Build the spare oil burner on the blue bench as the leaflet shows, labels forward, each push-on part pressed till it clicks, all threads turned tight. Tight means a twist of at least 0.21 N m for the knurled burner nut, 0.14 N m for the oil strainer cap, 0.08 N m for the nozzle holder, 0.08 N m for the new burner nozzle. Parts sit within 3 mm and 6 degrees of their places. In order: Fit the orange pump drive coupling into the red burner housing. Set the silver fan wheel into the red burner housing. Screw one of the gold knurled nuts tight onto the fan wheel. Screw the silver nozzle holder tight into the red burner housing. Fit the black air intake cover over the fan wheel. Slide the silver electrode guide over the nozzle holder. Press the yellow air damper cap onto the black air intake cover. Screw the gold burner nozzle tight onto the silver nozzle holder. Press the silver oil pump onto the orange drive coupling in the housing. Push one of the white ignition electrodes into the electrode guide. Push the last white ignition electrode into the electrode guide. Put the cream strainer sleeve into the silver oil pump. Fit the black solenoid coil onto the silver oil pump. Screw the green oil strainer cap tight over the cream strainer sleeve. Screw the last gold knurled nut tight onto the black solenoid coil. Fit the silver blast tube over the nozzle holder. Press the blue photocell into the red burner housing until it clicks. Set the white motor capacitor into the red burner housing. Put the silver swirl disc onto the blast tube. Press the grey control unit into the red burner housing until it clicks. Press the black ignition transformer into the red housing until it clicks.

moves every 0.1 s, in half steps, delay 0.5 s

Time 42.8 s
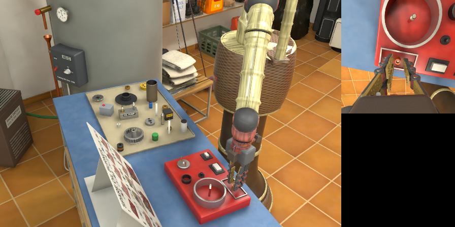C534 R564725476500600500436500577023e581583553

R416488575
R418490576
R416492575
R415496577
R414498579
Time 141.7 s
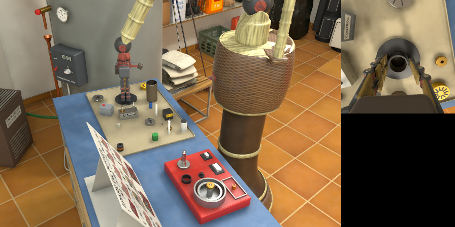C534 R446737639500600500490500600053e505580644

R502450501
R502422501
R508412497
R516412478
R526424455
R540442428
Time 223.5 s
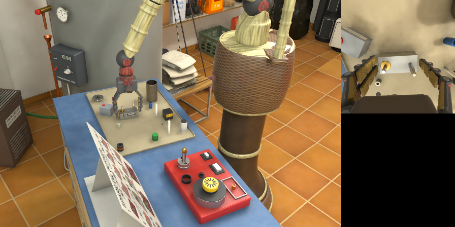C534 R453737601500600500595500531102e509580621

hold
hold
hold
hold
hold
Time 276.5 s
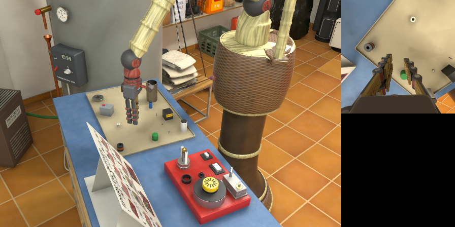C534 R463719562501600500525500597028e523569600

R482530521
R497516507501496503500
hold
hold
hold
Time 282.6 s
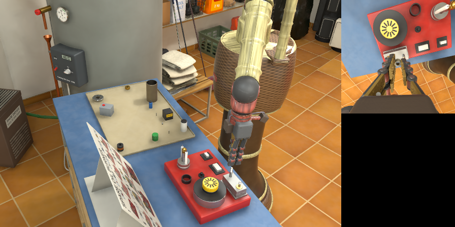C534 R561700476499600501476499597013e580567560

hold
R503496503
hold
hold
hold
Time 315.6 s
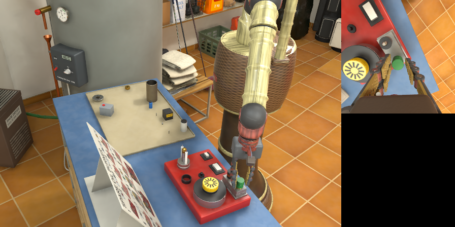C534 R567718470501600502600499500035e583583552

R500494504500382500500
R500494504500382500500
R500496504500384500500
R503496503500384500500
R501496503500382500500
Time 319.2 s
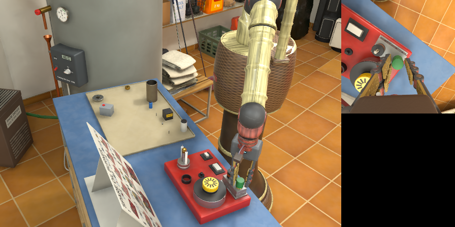C534 R567718470502600501589499455030e583583552

R501496503500604500500
R501496503500616500500
R501496503500618500500
R501496503500618500500
R501496503500618500500
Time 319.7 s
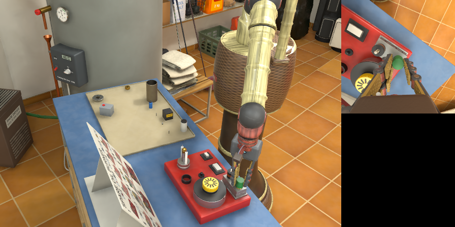C534 R567718470502600501587499450026e583583552

R501496503500618500500
R501496503500618500500
R501496503500618500500
R503496503500618500500
R503496503500618500500
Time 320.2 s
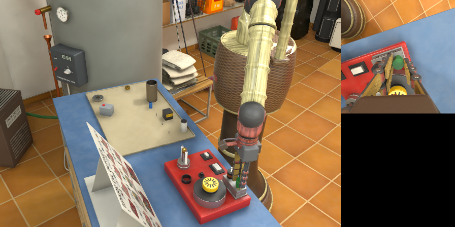C534 R567718470502600499507499400026e582582553

R503496503500618500500
R502496505500618500500
R502496505500618500500
R502496505500618500500
R502496505500618500500
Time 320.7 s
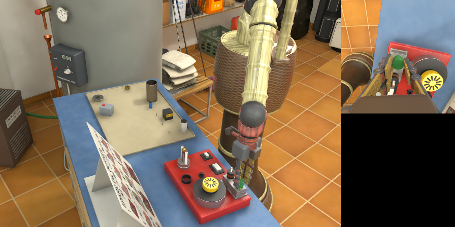C534 R567718470500600499418499443026e583582553

R503496503500618500500
R503496503500618500500
R503496503500618500500
R503496503500618500500
R503496503498618499500
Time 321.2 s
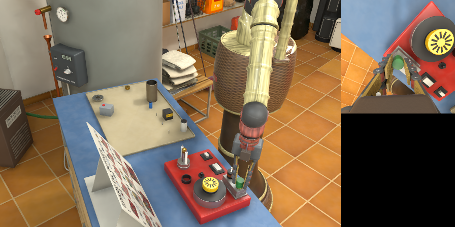C534 R567718470498600500409499542026e584582553

R503496503498618499500
R503496503500618500500
R503496503500618500500
R503496503500618500500
R503496503500618500500
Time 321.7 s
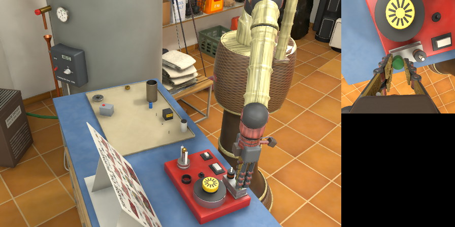C534 R567718470498600501490498600026e584583552

R503496503500618500500
R503496503500592500500
R503496503500548500500
R503496503500514500500
hold
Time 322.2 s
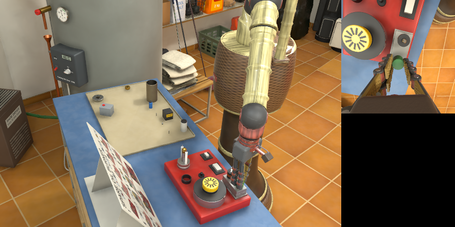C534 R567718470500600502581499559026e583583552

hold
R503496503500500500510
R503496503500500500509
hold
hold
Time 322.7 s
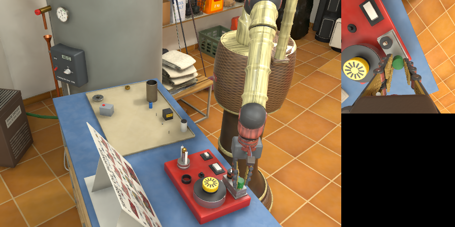C534 R567718470501600502600499500026e583583552

hold
hold
R501496503500474500500
R501496503500430500500
R501496503498396499500
R503494503498384499500
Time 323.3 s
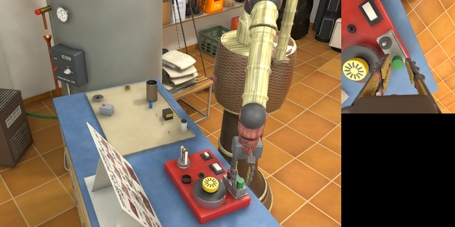C534 R567718470501600502600499500036e583584552

R503494503500384500500
R503496503499382502500
R501498503500382500500
R500496504500382500500
R500496504500382500500
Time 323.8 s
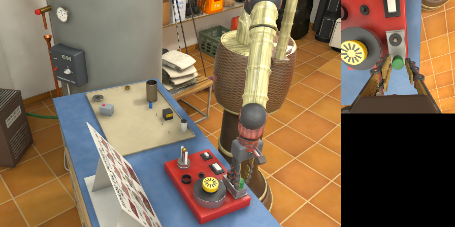C534 R567718470501600502587499549035e583584552

R500496504500382500500
R500496504500382500500
R501494503500382500500
R501496503499382502500
R502496501497384501500
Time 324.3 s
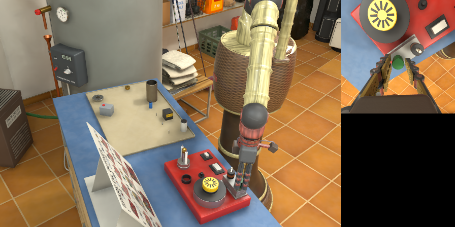C534 R567718470499600501502499600035e583583552

R501496503500384500500
R501494503500382500500
R501496503500382500500
R501496503500382500500
R502494501500382500500
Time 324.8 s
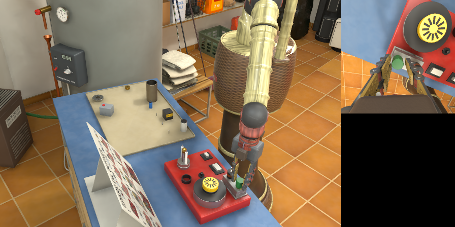C534 R567718471498600500415499552035e584582553

R502494501500382500500
R501496503498382499500
R501496503498382499500
R501496503499382502500
R504496502499382502500
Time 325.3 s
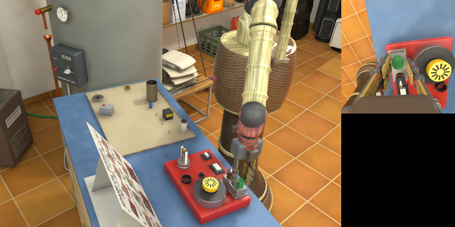C534 R567718471500600499411499454035e583582553

R503496503500382500500
R503496503500382500500
R501496503500384500500
R503498503500384500500
R503496503498408499500
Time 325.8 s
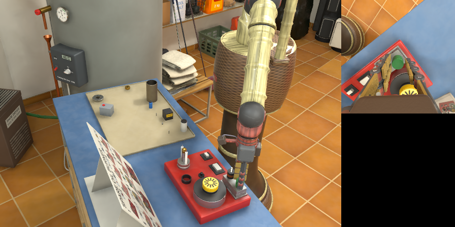C534 R567718470501600499495499400035e582582553

R503496503498450499500
hold
hold
R503496503500500500488
hold
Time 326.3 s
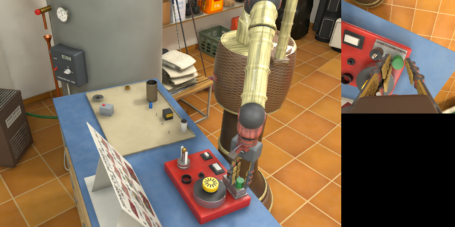C534 R567718470502600501583499444035e582584552

hold
hold
hold
hold
hold
R501496503499500502495
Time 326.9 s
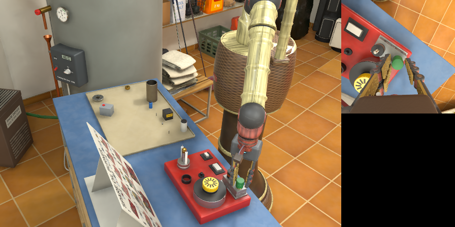C534 R567718470502600501589499455033e582583552

R501496503499526502500
R501496503500570500500
R501496503500604500500
R501496503500616500500
R501496503500618500500
R501496503500618500500
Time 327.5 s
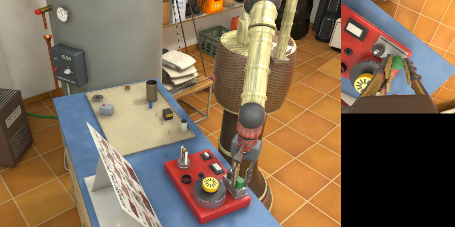C534 R567718470502600501589499454026e582583552

R501496503502618501500
R501496503501618498500
R500496504501618498500
R500496504501618498500
R502496505500618500500
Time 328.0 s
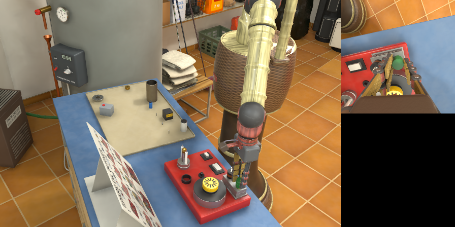C534 R567718470501600499517499401026e582583553

R502496505501618498500
R502496505501618498500
R502496505501618498500
R502496505501618498500
R502496505501618498500
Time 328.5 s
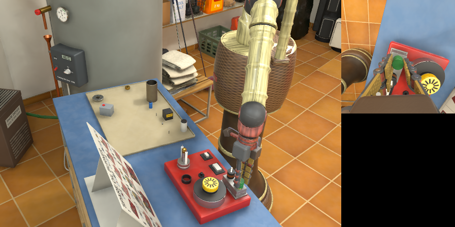C534 R567718470500600498424499435026e583582553

R503496503501618498500
R503496503499618497500
R503496503498618499500
R503496503498618499500
R503496503498618499500
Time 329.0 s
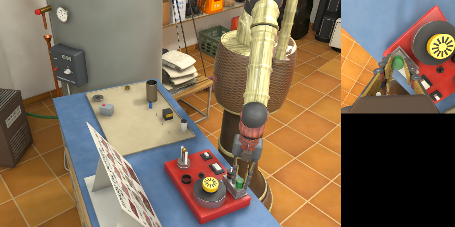C534 R567718470498600499405498533026e584582553

R503496503498618499500
R503496503498616499500
R503496503498616499500
R503496503498618499500
R503496503498618499500
